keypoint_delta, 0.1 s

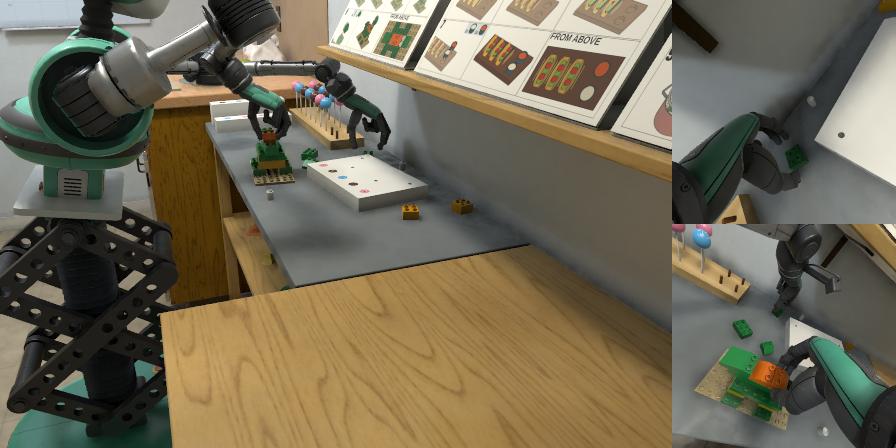R -168 343 1331, 0 100 9, 98 -1 18, 25, tips 16 25 124, 24 65 125, 6 65 124, -10 43 56, -22 42 51. L 80 403 1441, 0 100 -1, -100 0 5, 52, tips 15 -13 125, 24 -81 126, 6 -80 126, -10 -40 66, -21 -39 59. Base. Camera 1267, -1 40 91, 100 1 0

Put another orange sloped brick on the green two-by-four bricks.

R501512499513499502485500497t505538484i497478491m499483493r500500500l500500500 L501500500495501501504501500t500500500i500500500m500499500r500500499l500500500 B500500500
